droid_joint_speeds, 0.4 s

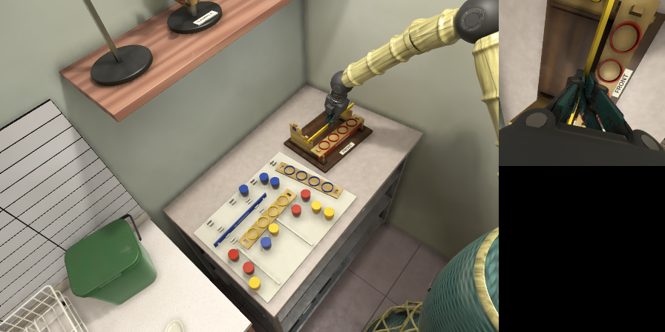R joints 142 23 -2 98 -29 -33 103, 793 -448 129, 18 -5 -98, -97 13 -19, 4. Torso joints 662. Base. Camera 274 438 1123, 51 -38 -77, -74 -65 -16

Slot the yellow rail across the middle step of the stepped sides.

[-0.01, 0.03, 0.01, -0.01, 0.01, 0.00, -0.02, 1.00, 0.000, 0.000, 0.000, 0.000]
